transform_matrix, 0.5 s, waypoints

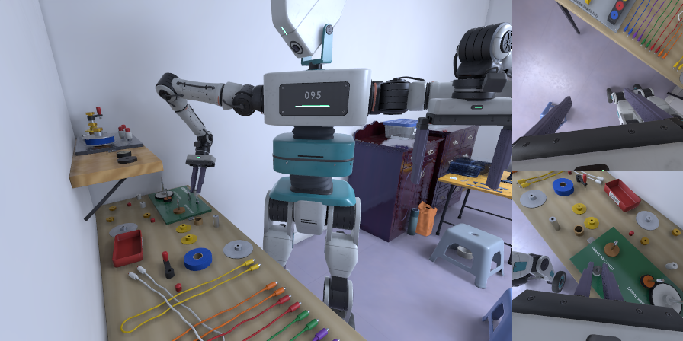R 15 -514 81, 55 1 -83, 2 -100 0, 20. L 349 311 318, 0 0 -100, 0 -100 0, 128. Base. Camera 935 51 515, -91 -27 -32, -28 96 -3
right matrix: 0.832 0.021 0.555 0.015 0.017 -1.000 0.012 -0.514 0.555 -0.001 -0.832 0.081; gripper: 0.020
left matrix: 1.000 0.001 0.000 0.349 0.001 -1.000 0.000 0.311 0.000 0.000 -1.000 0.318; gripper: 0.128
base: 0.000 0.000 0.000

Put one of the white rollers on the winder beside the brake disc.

right matrix: 0.827 0.015 0.562 0.015 0.011 -1.000 0.010 -0.514 0.562 -0.002 -0.827 0.065; gripper: 0.011
left matrix: 1.000 0.001 0.000 0.350 0.001 -1.000 0.000 0.311 0.000 0.000 -1.000 0.318
